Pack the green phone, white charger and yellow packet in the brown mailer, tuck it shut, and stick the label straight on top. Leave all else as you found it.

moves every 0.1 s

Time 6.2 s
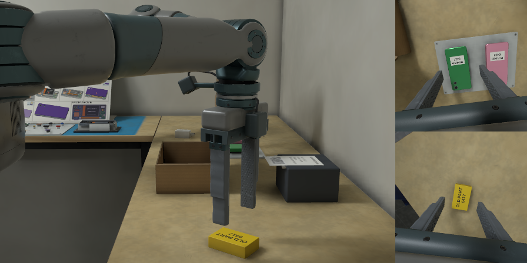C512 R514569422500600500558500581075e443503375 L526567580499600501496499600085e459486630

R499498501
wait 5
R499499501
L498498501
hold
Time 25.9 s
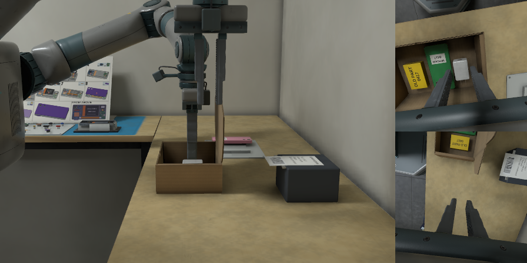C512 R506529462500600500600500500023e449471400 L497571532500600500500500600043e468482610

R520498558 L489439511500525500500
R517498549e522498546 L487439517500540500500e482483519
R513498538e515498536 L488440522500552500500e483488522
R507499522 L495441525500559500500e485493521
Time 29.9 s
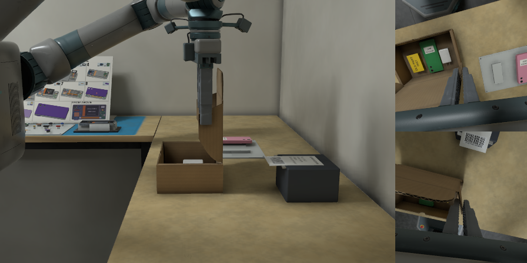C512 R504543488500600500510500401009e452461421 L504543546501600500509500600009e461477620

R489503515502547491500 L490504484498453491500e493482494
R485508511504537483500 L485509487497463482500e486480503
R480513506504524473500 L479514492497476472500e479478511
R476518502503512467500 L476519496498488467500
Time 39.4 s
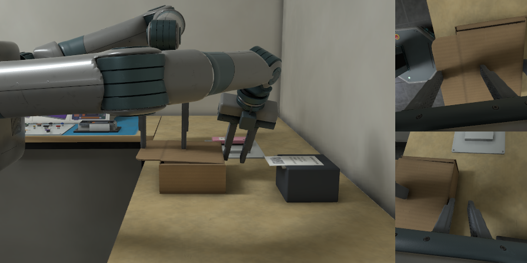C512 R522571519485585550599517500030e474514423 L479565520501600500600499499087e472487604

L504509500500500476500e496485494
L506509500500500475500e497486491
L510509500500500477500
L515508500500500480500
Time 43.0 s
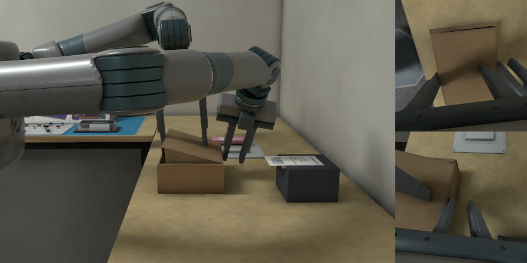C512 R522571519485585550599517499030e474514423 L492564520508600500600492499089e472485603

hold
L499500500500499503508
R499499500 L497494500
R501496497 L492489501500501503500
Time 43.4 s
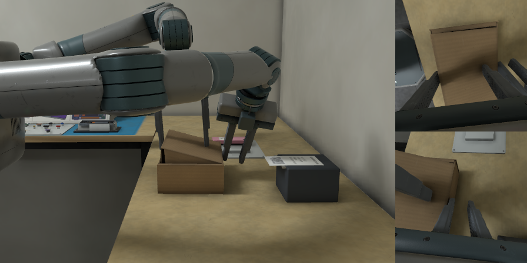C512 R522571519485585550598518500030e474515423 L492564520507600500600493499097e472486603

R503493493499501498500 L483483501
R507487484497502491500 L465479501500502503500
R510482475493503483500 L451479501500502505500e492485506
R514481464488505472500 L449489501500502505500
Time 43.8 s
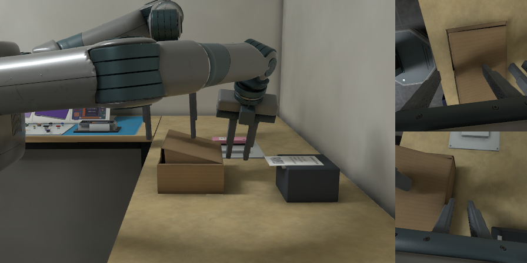C512 R524568514495588546600507497030e472511419 L482558521503600500600497497097e470482604

R516482456484507463500 L457502501500501504500
R517485453482508458500 L471515501
R516487453482508457500e473449471 L484521501500500502500
R514488455483508457509e476452482 L492522501
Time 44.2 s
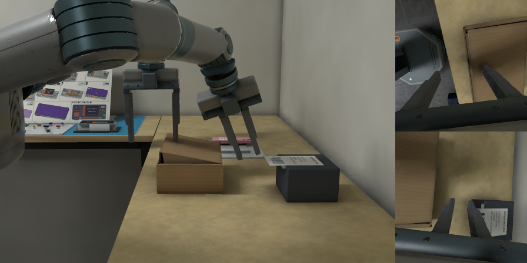C512 R530564499539588527592462491030e464495408 L473562521501600500600499497097e470482605

R512489456483507458500e481463489 L495520501
R509489457483507460518 L497516501
R505490457484507462500 L498511500
R501492458486506465500 L498508500
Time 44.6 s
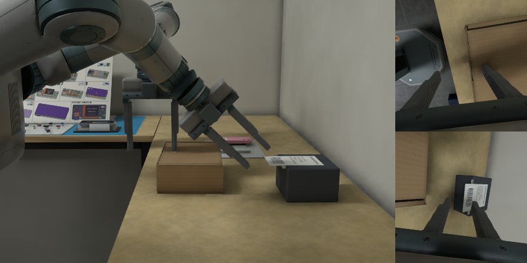C512 R533561484574567507567426496048e459486404 L472567521501600500600499496097e471485605

R498494465490505473500
R496496474494503482500e500512492
R497497485
R498498493
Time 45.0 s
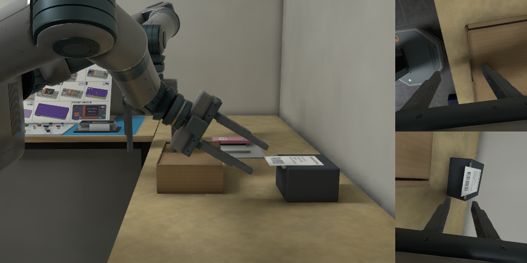C512 R532560476586551501551414500048e459490401 L472567521501600500600499497097e471485605

hold
hold
hold
R499500512 L499494500
R500502524 L500486502
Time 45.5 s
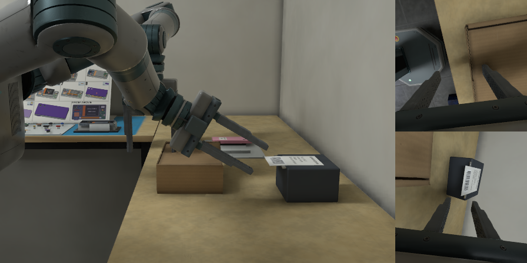C512 R532560477586550500550414500048e459490401 L472567521501600500600499497097e471485605

R504503535 L509477508
R509503538e519504537 L520470517500500501496e490491517
R517502529e514503529 L532469527e488494524
R522500517500499499500e509503518 L540470534500500500481e487497528
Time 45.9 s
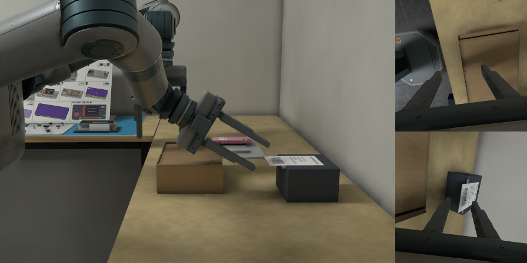C512 R535562488586551500551414500048e464491411 L479558526500600500600500496079e469483609

R523499506 L546472539e488502528
R520499501 L548473540500500499466e489503525
R513499500 L544476536e492503519
R507499500500500500500 L535481529e494502513
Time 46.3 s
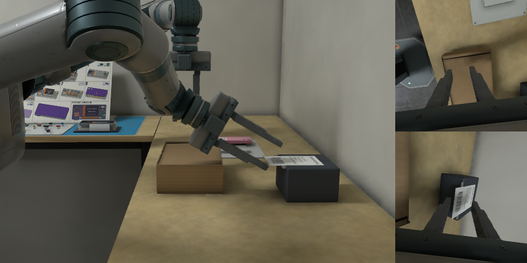C512 R542562488587550501550413500048e466492413 L494550538500600500600500496040e465483618

L522488519
hold
L503497503
R499499499500500500460
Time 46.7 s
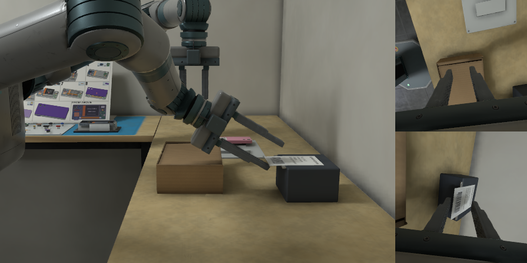C512 R542562489587550500550413500048e466492413 L498548542500600500600500496040e464483620

R499499499500500500460
R499499499500500500463
hold
hold
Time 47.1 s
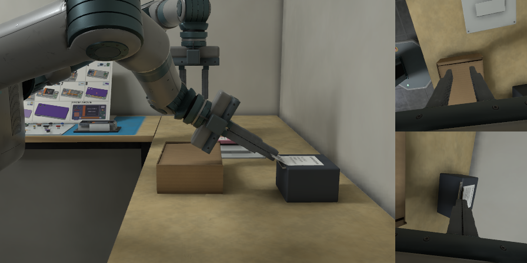C512 R542561488587550500550413500000e466492413 L498548542500600500600500496040e464483620

hold
hold
hold
L499499498
hold
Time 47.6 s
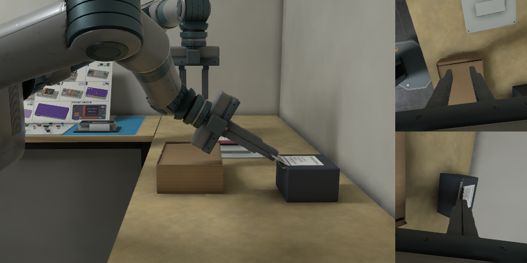C512 R542561488587550501550413500000e466492413 L498548542500600500600500496040e464483620

hold
hold
hold
R497499500
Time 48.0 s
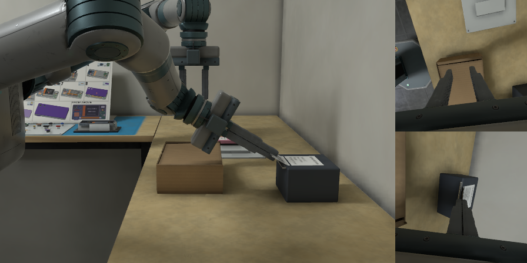C512 R542561488587550501550413500000e466492413 L498548541500600500600500496040e464483619

R494497500
R490493500
R485488500
R481480500
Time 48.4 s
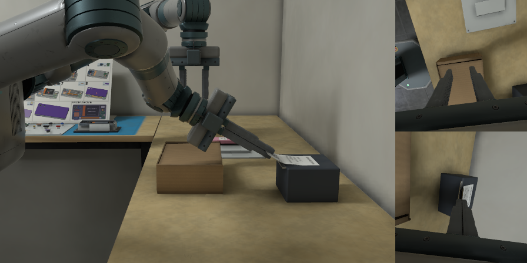C512 R540560488587550501550413500000e465491413 L498548541500600500600500496040e464483619

R481476500
R480472499
R478468500500498500500e487476493
R474463504500492500500
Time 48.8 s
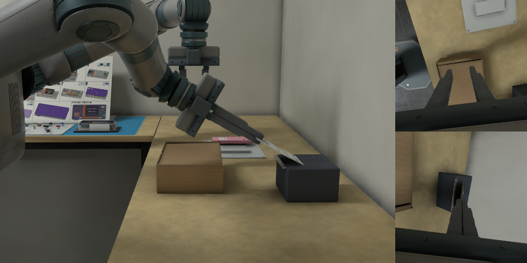C512 R534552488587550501550413500000e462485411 L498548541500600500600500496040e464483619

R471461509500483500500
R468464514500472500500
R466470519500463500500e463493444
R464478523500456500500e460500441
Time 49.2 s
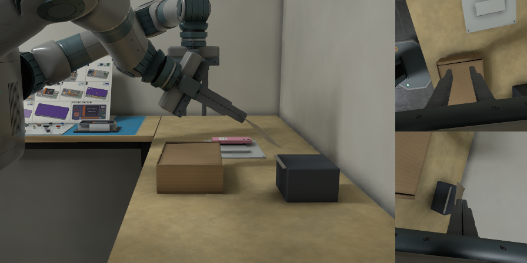C512 R525541492584550522549414513000e453479399 L498548541500600500600500496040e464483619

R462487525500452500500e461501447
R461495526500450500500e465497459
R462500526501451500500e473485479
R465503525501455500500e480465505
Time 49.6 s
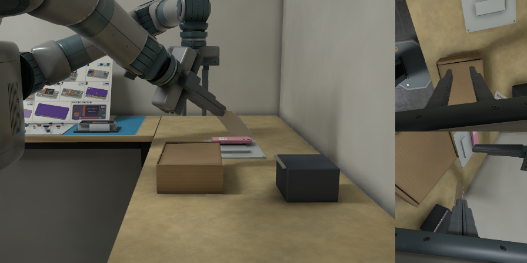C512 R512539501557551564534414538000e441478386 L498548541500600500600500496040e464483619

R470504523502459500500e489449531
R472505521502461499500e498446548
R470508520501459500500e509456556
R468511518500461500500
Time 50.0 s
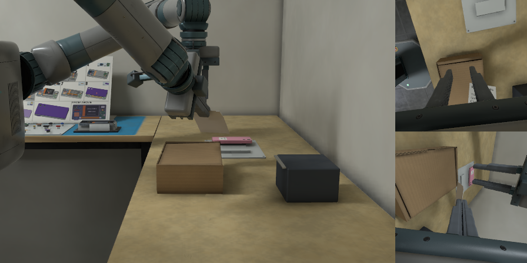C512 R503541509525549583513413547000e439463396 L498548541500600500600500496040e464483619

R472510514499468501500 L499499500
R480508509499478501500
R488504505
R494501502500494500500
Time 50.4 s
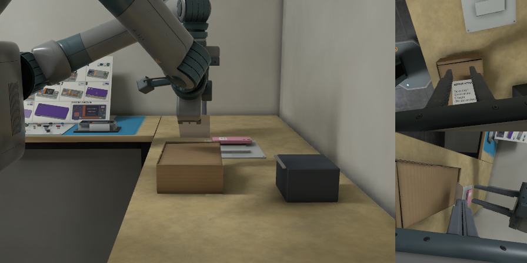C512 R497544512504550586502413550000e444460406 L498548541500600500600500496040e464483619

R497499501500498500500
hold
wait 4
R498499501
hold
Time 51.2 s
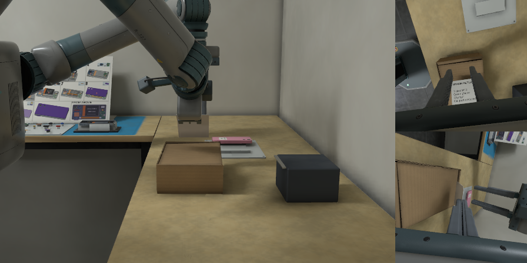C512 R497544512503550587502413550000e444460407 L498548541500600500600500496040e464483619

hold
R499499500
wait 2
R499507500 L499499499
R498516499 L498500497
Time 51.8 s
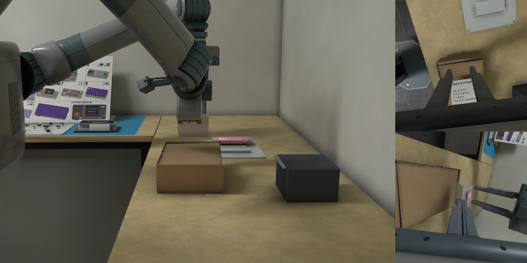C512 R497544512503550587502413550000e444460407 L498548541500600500600500496040e464483619

R498524498 L498502490
R499527497 L498506483
R499527494 L498510473
R499527491 L498515466
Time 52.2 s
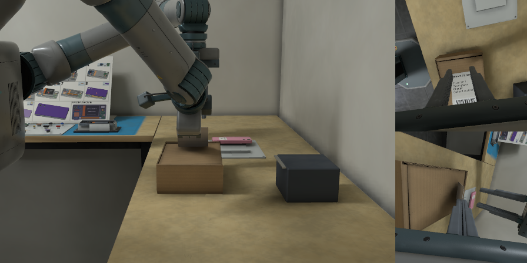C512 R497552511503550587502413550000e448466405 L498550537500600500600500496040e466483616

R499525490 L498520465
R498523490 L498524468e516510473
R498520493 L498528479e512511481
R498517495 L498530489e509513490
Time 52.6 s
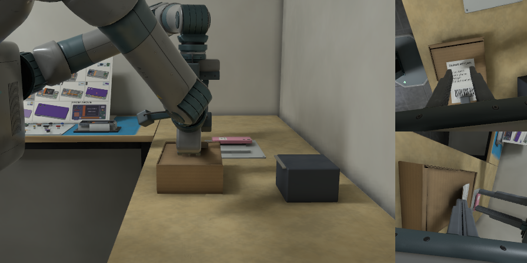C512 R497560508503550587502413550000e450472401 L498557527500600500600500496040e471486607

R499512498 L498532496e508517496
L499530499e507517499
R499502500 L499522500
L499510500
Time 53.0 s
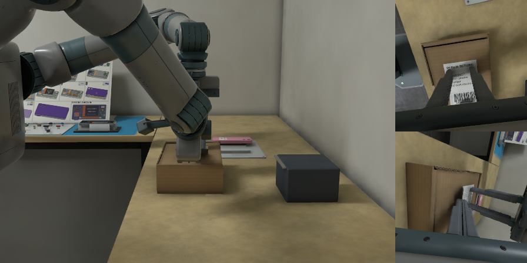C512 R497563508503550587502413550000e451474401 L497566526500600500600500496040e473490606

R499500500 L499495500
L499488497500500501500
L499486482
L498489467
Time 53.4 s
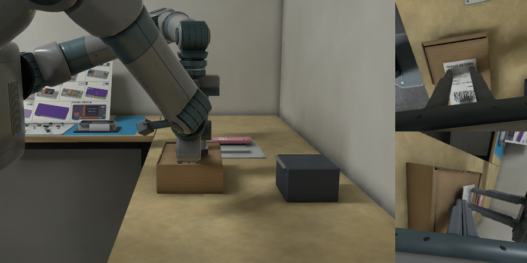C512 R497563508503550587501413550000e451475401 L497564524500600500600500497040e473489606

L498503467
R499499500500500500510 L498514479e508506479
R499499500500500500508 L499516492
R499498499
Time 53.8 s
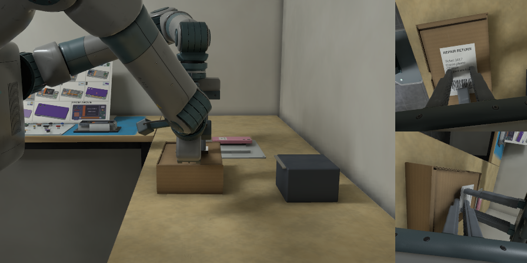C512 R497563507503550587501413550007e451474401 L497566516500600500600500496040e475490598

R499494493
R499489484501500500506e491498488 L499503500
R500480468503500500500e481502471 L499495501
R500471453506500500529e472508455 L499487498
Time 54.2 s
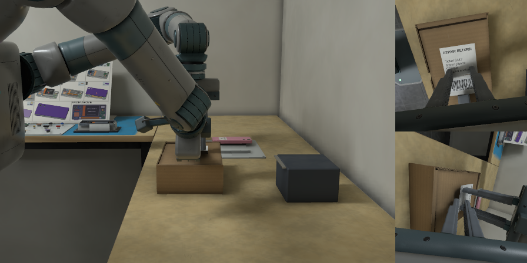C512 R497561504503549587501413549012e448474397 L497566516501600500600499496040e475489598

R502465440510500500500e465516445 L498486482
R503464435512500500530e463521444 L497489466
R504468439512500500500e468524453 L497503467
R505475448511500500500 L499514479
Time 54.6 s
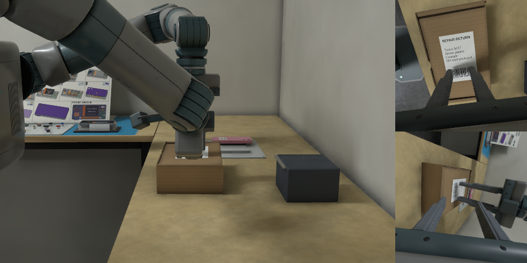C512 R498550484504539592501408539070e436479380 L497563508500600500600500496040e476487591

R504484467 L500516493
R502491484
hold
hold
